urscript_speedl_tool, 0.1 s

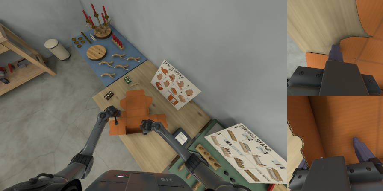R -2 949 44, -18 98 -2, -11 0 99, 93. L -252 943 154, -4 100 0, 99 4 12, 0. Base. Camera 965, 0 93 36, 100 0 0

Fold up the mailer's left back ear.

speedl(in_tool([0.000, 0.000, 0.000, 0.00, 0.00, 0.00]), a=5) # right
rq_move(1) # right
speedl(in_tool([0.003, 0.026, -0.072, -0.04, -0.01, -0.02]), a=5) # left
rq_move(255) # left
set_base([0.000, 0.000, 0.00])
